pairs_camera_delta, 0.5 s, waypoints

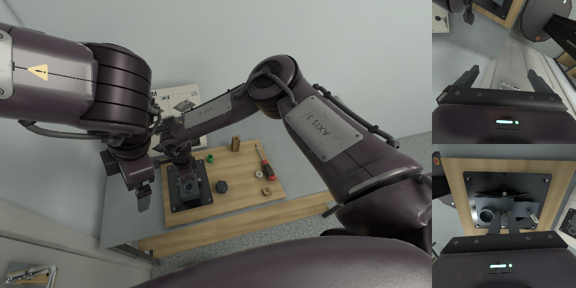R -114 134 733, 0 60 80, -35 -75 57, 15. L -183 87 410, -27 67 70, 56 70 -45, 110. Base. Head -17 52. Camera 750, 0 -61 -79

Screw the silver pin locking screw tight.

R: position x=+0 y=-1 z=+0 rotation rx=+0.0 ry=-24.1 rz=-31.4 | L: position x=+0 y=-1 z=+0 | base forward=+0 left=+0 turn_left=+0.0
